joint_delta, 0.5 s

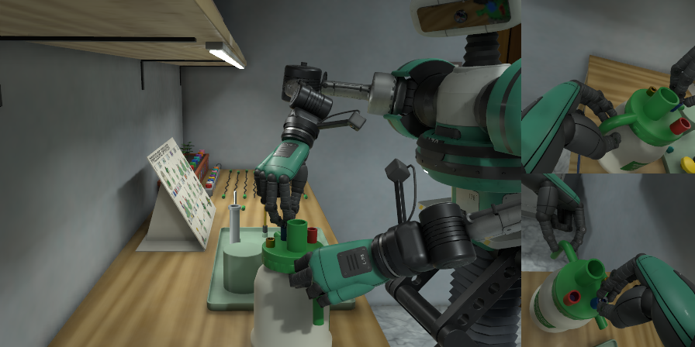R joints 102 25 -97 109 69 -57 47, 437 87 231, -1 -1 -100, 70 71 -1, 3, tips 15 36 124, 24 53 125, 6 56 125, -10 41 60, -22 40 55. L joints 18 96 -41 125 137 -10 6, 418 212 180, 1 -81 -59, -100 -7 7, 21, tips 15 -29 124, 24 -65 125, 6 -65 125, -10 -41 66, -22 -39 60. Torso joints 283. Base. Camera 622 859 474, -17 -96 -20, -98 17 1

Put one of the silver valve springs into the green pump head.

R500500500500500500500512t500493500i500508500m500508500r500500501l500500501 L500500500500500500500499t500500500i500500500r500500500l500500500 B500500500
